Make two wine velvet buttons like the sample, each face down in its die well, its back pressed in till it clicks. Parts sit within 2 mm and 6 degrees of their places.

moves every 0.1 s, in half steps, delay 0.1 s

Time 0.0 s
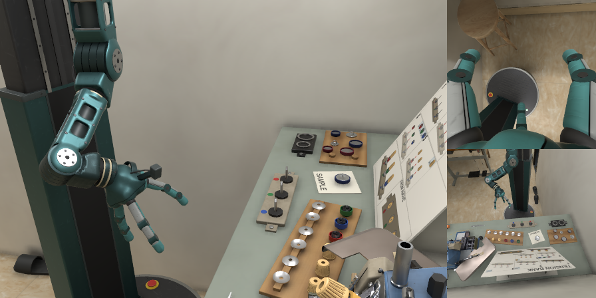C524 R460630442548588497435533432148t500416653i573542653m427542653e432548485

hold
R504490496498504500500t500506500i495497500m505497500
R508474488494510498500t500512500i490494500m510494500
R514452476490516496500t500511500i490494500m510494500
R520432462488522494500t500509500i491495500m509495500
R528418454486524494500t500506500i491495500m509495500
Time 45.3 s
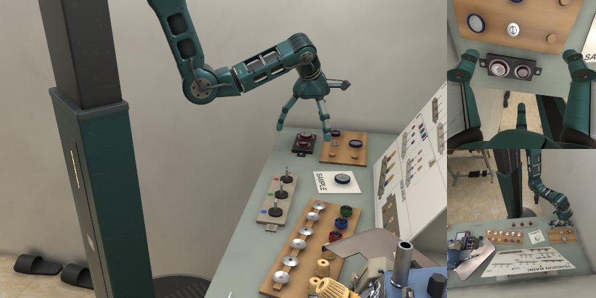C524 R560612530501600500439500421148t500415652i573542652m427542652e485571510

R540500502500504500500t500513500i490494500m510494500
R562504503500506500500t500509500i490494500m510494500
R578508505500508500500t500505500i490495500m510494500
R570510505500506500500t500504500i490494500m510494500
R552510505500504500500t500504500i490494500m510494500
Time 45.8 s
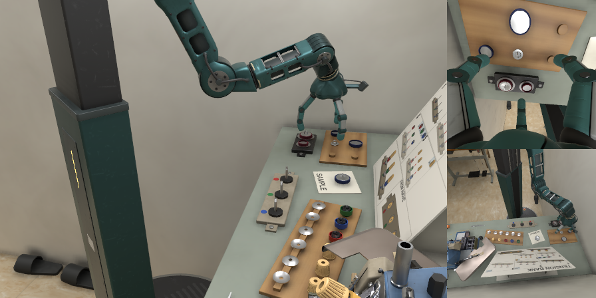C524 R574613531500600500435500424118t500432653i559534653m442533653e496567511

R526506502t500506500i490494500m510494500
R508500500500502498500t500507500i490494500m510494500
Rt500508500i490494500m510494500
Rt500508500i490494499m510494498
Rt500508500i490494494m510494493
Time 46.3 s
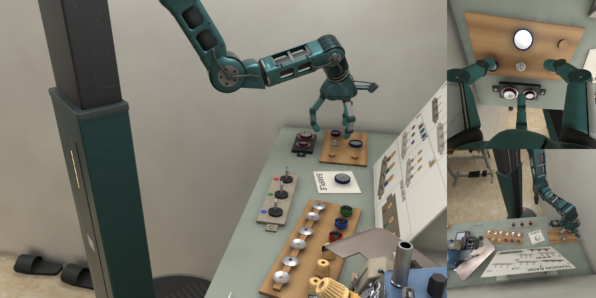C524 R579614532500600500433500425089t500442653i543525653m457525653e502565512

Rt500509500i490494489m510494489
Rt500509499i489494485m511494486
Rt500512494i490494489m510494490
Rt500512490i491495495m509495495
Rt500511487i493496498m507496498
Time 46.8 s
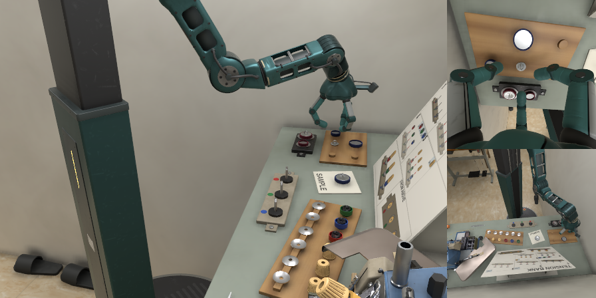C524 R579614532500600500433500425052t500458649i526515637m474515637e502565512

Rt500512489
Rt500510494i497498500
Rt500507497
Rt500505499
Rt500494503i498499500m501499500
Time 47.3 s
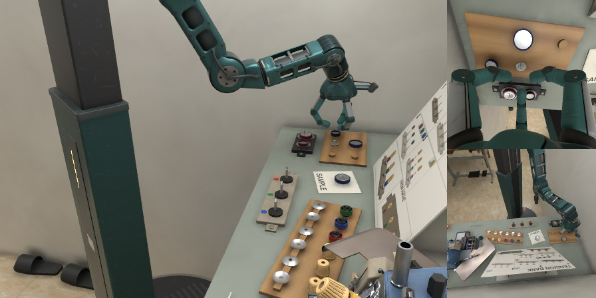C524 R579614532500600500433500425032t500474636i520512637m480512636e502565512

Rt500500501i500500499m500500501
Rt500503500i501500500
Rt500506498
R500514502
R500532502
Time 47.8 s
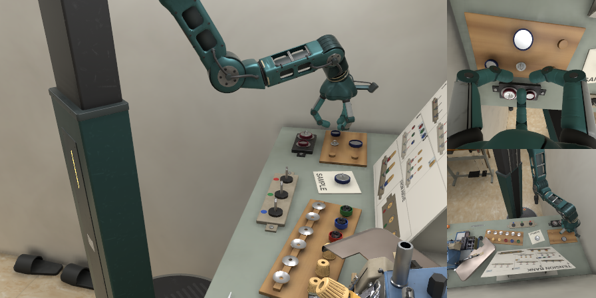C524 R579614532500600500433500425031t500476637i520512636m480512637e502565512

R500546500
R500552500m500500499
R500548500
R500536500
R500520500
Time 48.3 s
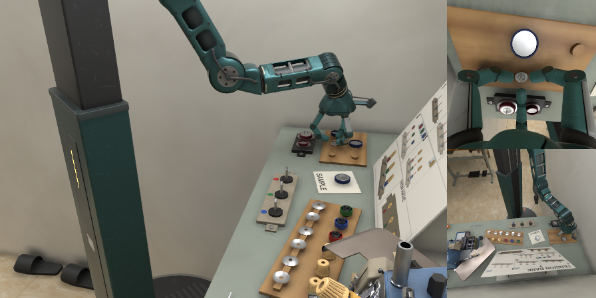C524 R579626532500600500433500425030t500477636i520512636m480512636e502565512

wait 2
R500500500
Rt500501500i499499500m501500500
Rt500505500i496497500m504498500
hold
Rt500504500i496497500m504498500
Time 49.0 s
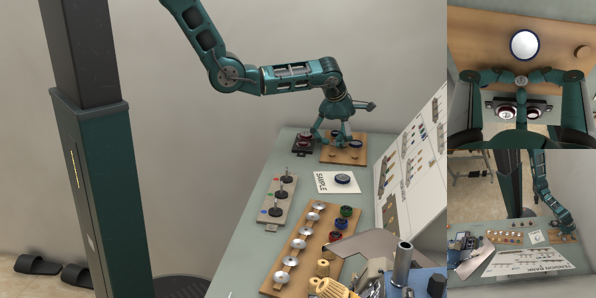C524 R579628532500600500433500425025t500480636i518510637m481511636e502565512

Rt500503500i496497500m504498500
Rt500503500i496497500m504498500
Rt500504500i496497500m504498500
Rt500499499i500500499m502499500
Rt500501498i496498497m502499498
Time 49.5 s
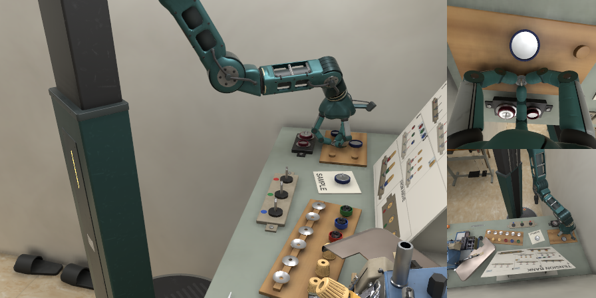C524 R579627532500600500433500425017t500483637i515508638m485508637e502565512

Rt500503497i494496495m505497496
hold
hold
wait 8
R500486500
R498470500
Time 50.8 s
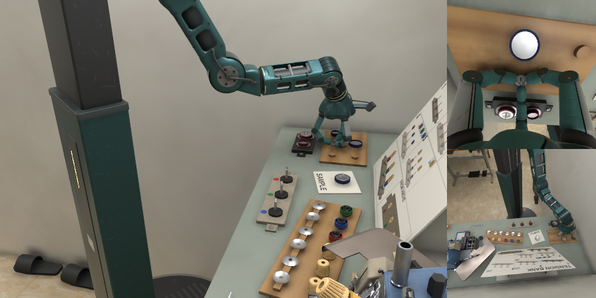C524 R579628532500600500433500425017t500482636i515508637m486508636e502565512

R484454498
R464448496
R436464497
R416484495t500504498i493496496m506496496
R414500495t500505497i493495495m507496495
